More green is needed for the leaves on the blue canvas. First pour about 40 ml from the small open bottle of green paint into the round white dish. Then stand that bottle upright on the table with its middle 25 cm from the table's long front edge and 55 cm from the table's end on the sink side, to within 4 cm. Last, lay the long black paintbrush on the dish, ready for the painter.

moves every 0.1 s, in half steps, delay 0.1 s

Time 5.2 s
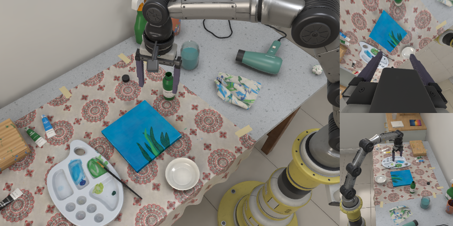C557 R491660372494600494597504477080e564590356

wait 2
R498506504502498502500
R495514510502494504500
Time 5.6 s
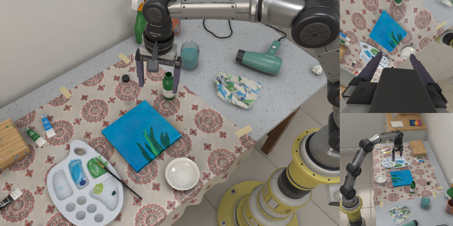C557 R491660372494600494597504478080e564590356

R494522518503490506500
R494528523505486509500
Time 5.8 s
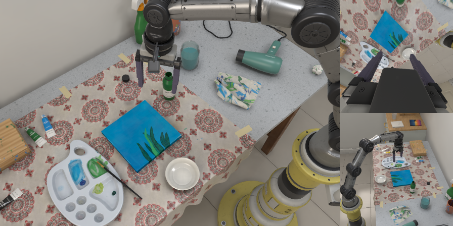C557 R490662374492600494598506480080e564590356

R493536529507484513500
R493544533511480515500
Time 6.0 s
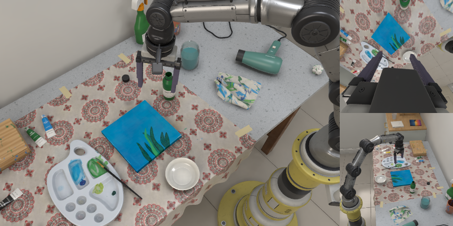C557 R490666376489599496598510486080e565590357

R492548539513476515500
R496552544517474516500
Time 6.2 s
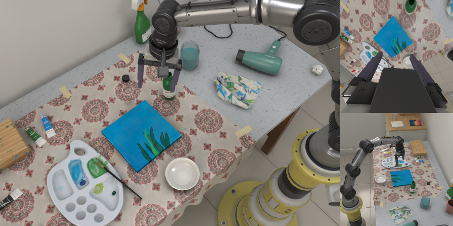C557 R489671380483599499598517495080e566590358

R499554546518472518500
R505554547520470518500
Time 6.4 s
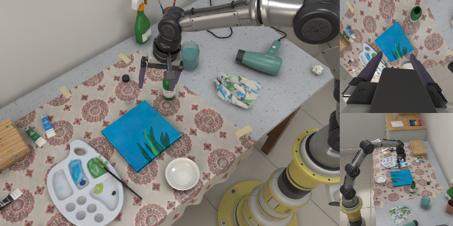C557 R488677385477597504597523506080e566591359

R511556547524468517500
R515554548527468515500
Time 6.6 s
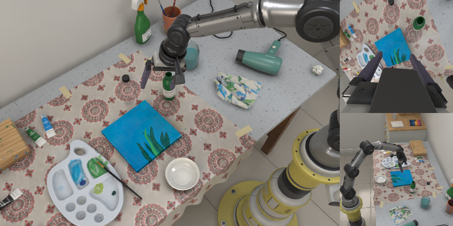C557 R489683391470595508594528520080e568591360

R520550546529468515500
R526546543531468513500
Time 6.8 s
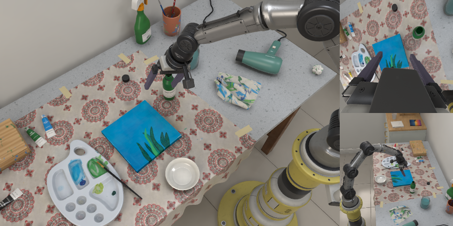C557 R491689396464592514589530534080e569591361

R530542539533468511500
R533538535535470510500
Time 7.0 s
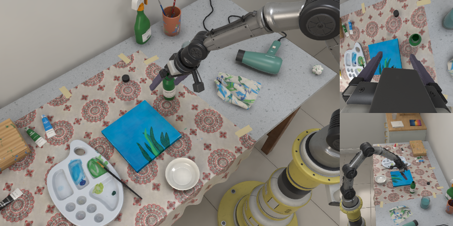C557 R494694400457588520583529548080e571592363

R535532530533472507500
R538526524531474507500
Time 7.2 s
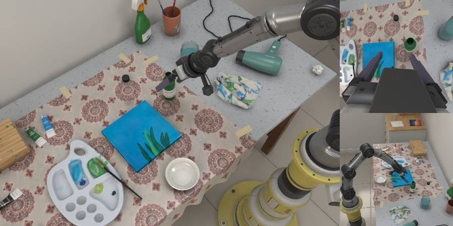C557 R498698404452584526576525561080e572593363

R538520522532476505500
R536516518530480503500
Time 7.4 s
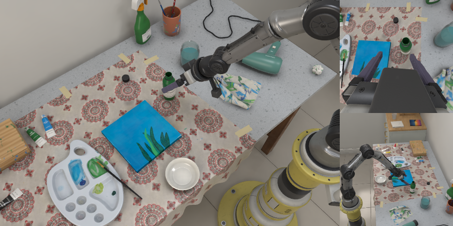C557 R502701406447579530568519570080e574593364

R533512515526482503500
R531510509522486502500
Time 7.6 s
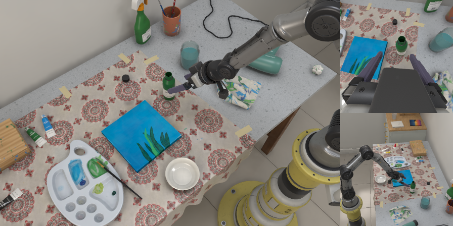C557 R506702408444575535563511577080e576594364

R526506505520488502500
R520504504516492500500
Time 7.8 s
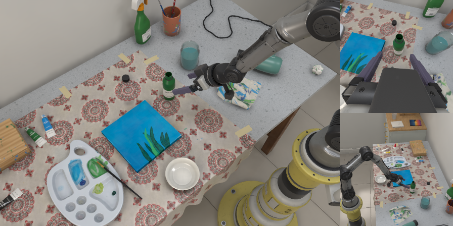C557 R509703409441571538559505581080e577595365

R512502503510494499500
R506500503
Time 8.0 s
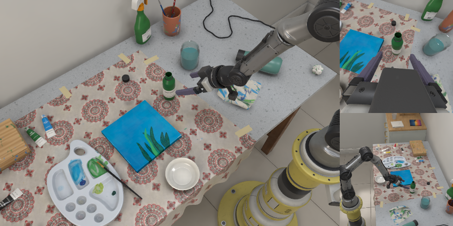C557 R511704409440569540556501583080e577596365

hold
hold
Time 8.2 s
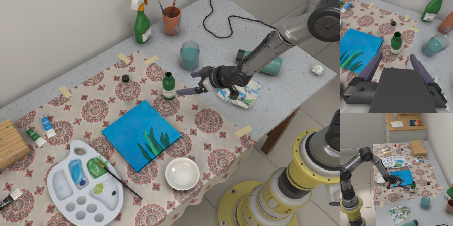C557 R512704409440569540555500583080e578596365

R491512505
R479524512
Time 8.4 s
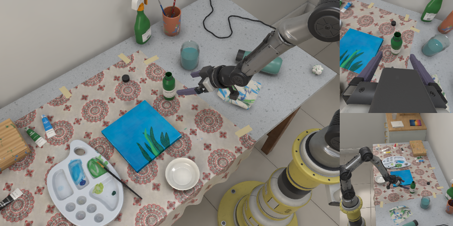C557 R512704409440569540555500583080e578596365

R468534519
R461542526500500500496
